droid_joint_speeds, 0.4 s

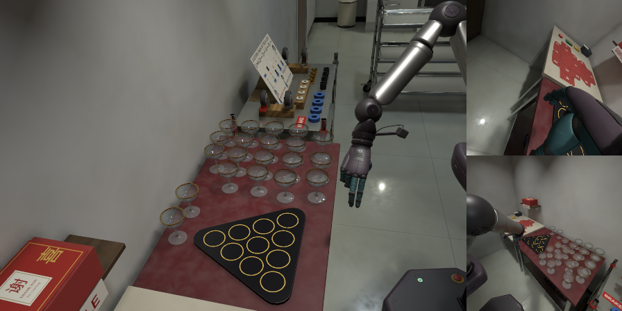R joints 68 51 66 118 -18 29 -66, 441 7 198, 0 0 -100, 43 90 0, 96, tips 15 -12 123, 24 105 124, 6 106 125, -10 40 66, -21 39 60. Torso joints 710. Base. Camera 725 910 960, 7 -83 -56, -100 -2 -9

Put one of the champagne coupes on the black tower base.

[0.00, 0.01, 0.00, 0.00, 0.00, 0.00, 0.00, 0.00, 0.000, 0.000, 0.000, 0.000, 0.000, 0.000, 0.000, 0.000, 0.000, 0.000, 0.000, 0.000, 0.000, 0.000, 0.000, 0.000, 0.074, -0.027, -0.087]
